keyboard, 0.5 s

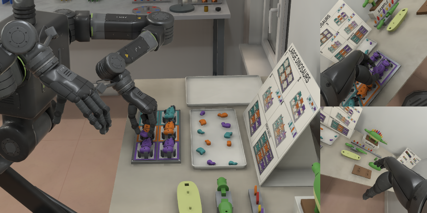R -193 515 945, 0 100 0, 97 0 -25, 96, tips 15 -12 123, 21 106 124, 4 106 125, -13 107 122, -28 104 102. L -80 756 1310, 0 100 -4, -92 2 39, 12, tips 15 -28 124, 16 -66 125, 7 -44 71, -10 -41 63, -21 -40 57. Base. Camera 827, -2 46 89, 100 4 0

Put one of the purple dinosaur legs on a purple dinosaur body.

L> d2 f9 i1 x12
